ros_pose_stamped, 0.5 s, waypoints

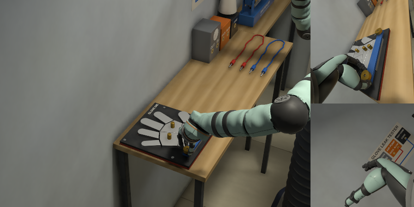R 480 -72 481, 59 79 17, 81 -59 -5, 81, tips 13 -10 103, 18 89 104, 3 89 105. L 440 433 48, 0 0 -100, -79 61 0, 23, tips 12 -20 105, 20 -57 106, 5 -55 105. Base. Camera -44 1471 1096, 40 -69 -60, -87 -49 -2
right_pose: {position: {x: 0.4803, y: -0.0722, z: 0.4813}, orientation: {x: -0.583, y: -0.277, z: -0.673, w: 0.360}}
right_gripper: {position: 0.0806}
right_thumb: {thumb_x: 0.0126, thumb_y: -0.0102, thumb_z: 0.1033}
right_index: {index_x: 0.0178, index_y: 0.0890, index_z: 0.1043}
right_middle: {middle_x: 0.0034, middle_y: 0.0895, middle_z: 0.1053}
left_pose: {position: {x: 0.4400, y: 0.4329, z: 0.0476}, orientation: {x: -0.442, y: 0.897, z: -0.002, w: 0.001}}
left_gripper: {position: 0.0229}
left_thumb: {thumb_x: 0.0124, thumb_y: -0.0205, thumb_z: 0.1049}
left_index: {index_x: 0.0204, index_y: -0.0566, index_z: 0.1056}
left_middle: {middle_x: 0.0049, middle_y: -0.0554, middle_z: 0.1051}
base: {forward: 0.0000, left: 0.0000, turn_left: 0.000}

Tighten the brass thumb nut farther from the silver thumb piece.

right_pose: {position: {x: 0.4802, y: -0.0724, z: 0.4814}, orientation: {x: -0.583, y: -0.277, z: -0.673, w: 0.361}}
left_pose: {position: {x: 0.4391, y: 0.4321, z: 0.0467}, orientation: {x: -0.052, y: 0.999, z: -0.001, w: -0.002}}
left_gripper: {position: 0.0046}
left_thumb: {thumb_x: 0.0158, thumb_y: -0.0512, thumb_z: 0.0931}
left_index: {index_x: 0.0182, index_y: -0.0401, index_z: 0.1003}
left_middle: {middle_x: 0.0049, middle_y: -0.0400, middle_z: 0.0988}
base: {forward: 0.0000, left: 0.0001, turn_left: 0.000}
